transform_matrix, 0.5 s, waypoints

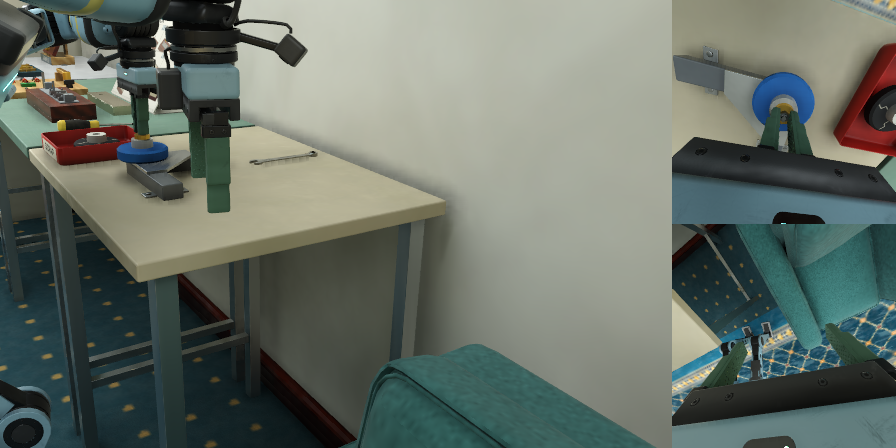R 393 -391 186, 0 0 -100, 0 -100 0, 110. L 358 301 99, -1 1 -100, -30 95 1, 12. Base. Camera 304 -1033 380, 31 88 -35, 95 -32 3
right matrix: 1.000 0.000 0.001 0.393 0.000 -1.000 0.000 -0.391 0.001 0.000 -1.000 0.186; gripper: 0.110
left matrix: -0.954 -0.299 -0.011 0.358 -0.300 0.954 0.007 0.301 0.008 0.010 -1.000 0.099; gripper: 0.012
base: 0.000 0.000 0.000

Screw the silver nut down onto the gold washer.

right matrix: 1.000 0.000 0.000 0.393 0.000 -1.000 0.000 -0.391 0.000 0.000 -1.000 0.186
left matrix: -0.644 0.765 -0.002 0.361 0.765 0.644 0.006 0.301 0.006 0.002 -1.000 0.099; gripper: 0.000
